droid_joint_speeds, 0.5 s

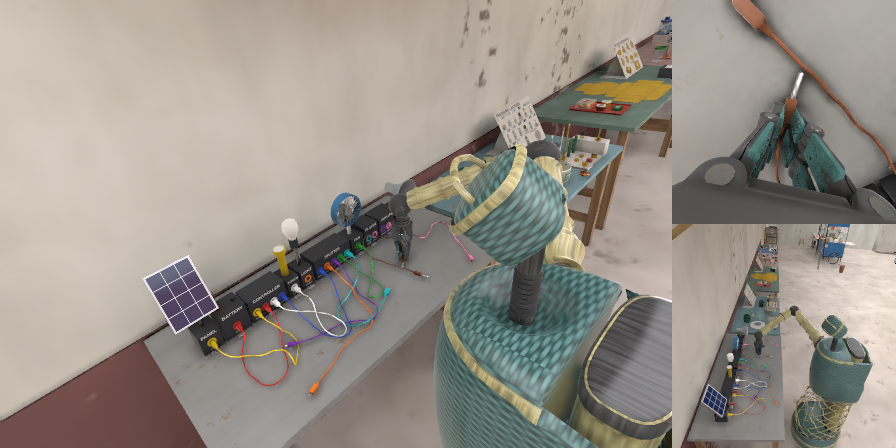R joints 122 60 44 108 -80 -69 -85, 689 -404 21, 0 -1 -100, 83 56 -1, 12. Torso joints 546. Base. Camera -153 532 976, 68 -51 -52, -66 -74 -14

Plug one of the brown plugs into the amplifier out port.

[0.03, 0.02, 0.05, 0.01, 0.02, -0.08, 0.00, 1.00, 0.001, 0.000, 0.000, 0.000]
